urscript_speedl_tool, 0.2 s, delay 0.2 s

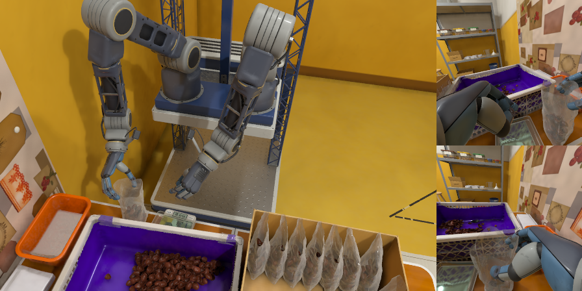R -255 808 642, 52 72 -46, -67 0 -74, 48, tips 13 9 104, 18 70 105, 4 70 105, -10 70 102. L -110 780 619, -69 72 1, 13 10 99, 0, tips 18 -37 68, 15 -40 104, 5 -37 62, -8 -34 56. Camera 964, 2 69 72, 100 -2 0

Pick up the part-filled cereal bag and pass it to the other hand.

speedl(in_tool([0.000, 0.000, 0.000, 0.00, 0.00, 0.00]), a=5) # right
rq_move(143) # right
set_thumb([0.000, 0.011, 0.000]) # right
set_index([0.000, -0.021, 0.000]) # right
set_middle([0.000, -0.015, 0.000]) # right
set_ring([0.000, -0.015, 0.000]) # right
speedl(in_tool([0.057, -0.050, -0.086, -0.38, 0.14, 0.12]), a=5) # left
rq_move(255) # left
set_thumb([0.000, 0.000, 0.000]) # left
set_index([0.000, 0.000, 0.000]) # left
set_middle([0.000, 0.000, 0.000]) # left
set_ring([0.000, 0.000, 0.000]) # left
